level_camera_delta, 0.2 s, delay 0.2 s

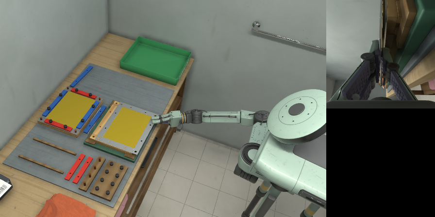R 86 1398 1234, -98 0 -21, 0 100 0, 1. Base. Camera 1457, 7 72 69, 100 -10 0

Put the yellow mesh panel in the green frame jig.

R510506503500500500508 B500500500
